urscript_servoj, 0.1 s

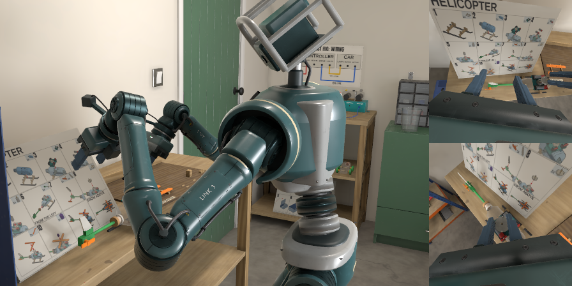R joints 51 5 -48 108 -136 93 12, 450 90 1021, 33 53 -78, 84 -54 -1, 26. L joints 25 58 8 133 -113 94 23, 436 311 1114, 69 -19 -70, -26 -97 1, 58. Torso joints 411. Base. Camera -267 1161 1423, 39 -89 -24, -91 -41 2
servoj([0.8853, 0.0878, -0.8374, 1.8783, -2.3763, 1.6206, 0.2142]) # right
rq_move(195) # right
servoj([0.4284, 1.0108, 0.1400, 2.3173, -1.9679, 1.6385, 0.3982]) # left
rq_move(120) # left
set_torso([0.411])
set_base([0.000, 0.000, 0.0000])

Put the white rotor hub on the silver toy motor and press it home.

servoj([1.0696, 0.0286, -0.9207, 1.7060, -2.2301, 1.7762, 0.2758]) # right
rq_move(255) # right
servoj([0.4311, 1.0115, 0.1391, 2.3168, -1.9664, 1.6395, 0.3988]) # left
rq_move(118) # left
set_base([0.000, 0.000, 0.0001])
